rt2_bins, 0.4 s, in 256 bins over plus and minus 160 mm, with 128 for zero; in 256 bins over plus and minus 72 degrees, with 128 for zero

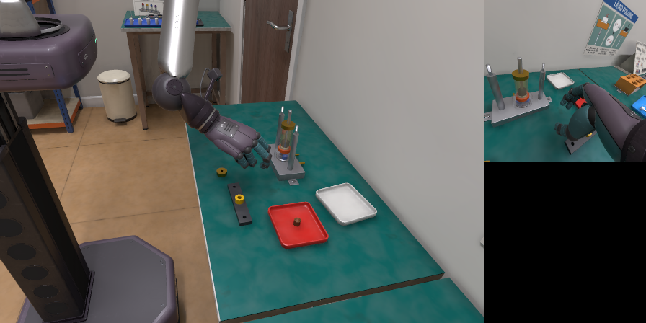R 483 -132 77, 42 15 -90, 67 -72 19, 37, tips 15 21 124, 24 73 126, 6 73 125, -10 40 66, -22 39 60. Base. Camera 306 -677 485, 21 78 -59, 97 -23 5

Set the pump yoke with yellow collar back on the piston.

0 115 110 126 119 140 152 157 128 128 128 128 128 128 128 128 128 128 128 128 128 128 128 128 128 128
